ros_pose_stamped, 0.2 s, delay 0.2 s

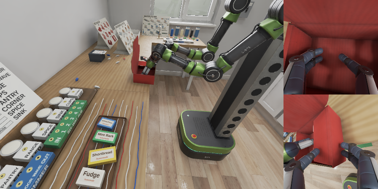R 610 -105 59, 56 46 -69, -5 -81 -58, 54, tips 0 -38 146, 12 33 147, -12 34 147. L 681 35 24, 46 10 -88, -6 -99 -14, 40, tips 0 29 145, 12 -28 147, -12 -28 147. Base. Camera 637 887 506, 4 -79 -62, -100 -8 4
right_pose: {position: {x: 0.6102, y: -0.1046, z: 0.0590}, orientation: {x: -0.913, y: 0.110, z: -0.269, w: 0.285}}
right_gripper: {position: 0.0545}
right_thumb: {thumb_x: 0.0000, thumb_y: -0.0380, thumb_z: 0.1455}
right_index: {index_x: 0.0115, index_y: 0.0333, index_z: 0.1466}
right_middle: {middle_x: -0.0115, middle_y: 0.0339, middle_z: 0.1466}
left_pose: {position: {x: 0.6807, y: 0.0353, z: 0.0242}, orientation: {x: -0.969, y: 0.044, z: -0.234, w: 0.061}}
left_gripper: {position: 0.0404}
left_thumb: {thumb_x: 0.0000, thumb_y: 0.0293, thumb_z: 0.1453}
left_index: {index_x: 0.0115, index_y: -0.0281, index_z: 0.1469}
left_middle: {middle_x: -0.0115, middle_y: -0.0283, middle_z: 0.1469}
base: {forward: 0.0000, left: 0.0000, turn_left: 0.000}

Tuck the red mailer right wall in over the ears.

right_pose: {position: {x: 0.6114, y: -0.1044, z: 0.0465}, orientation: {x: -0.951, y: 0.076, z: -0.234, w: 0.186}}
right_gripper: {position: 0.0528}
right_thumb: {thumb_x: 0.0000, thumb_y: -0.0389, thumb_z: 0.1455}
right_index: {index_x: 0.0115, index_y: 0.0259, index_z: 0.1466}
right_middle: {middle_x: -0.0115, middle_y: 0.0349, middle_z: 0.1466}
left_pose: {position: {x: 0.6801, y: 0.0355, z: 0.0125}, orientation: {x: -0.970, y: 0.046, z: -0.227, w: 0.071}}
left_gripper: {position: 0.0545}
left_thumb: {thumb_x: 0.0000, thumb_y: 0.0438, thumb_z: 0.1474}
left_index: {index_x: 0.0115, index_y: -0.0280, index_z: 0.1470}
left_middle: {middle_x: -0.0115, middle_y: -0.0282, middle_z: 0.1462}
base: {forward: 0.0000, left: -0.0002, turn_left: 0.000}
